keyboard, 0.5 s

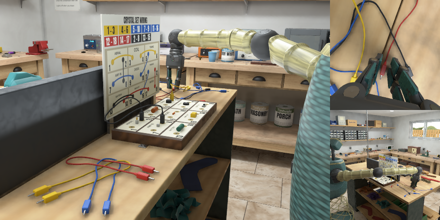R 45 311 1532, -7 97 -23, -96 0 29, 24. Base. Camera 1219, 0 27 96, 100 -2 0

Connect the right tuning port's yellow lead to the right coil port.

> d3 r31 w6
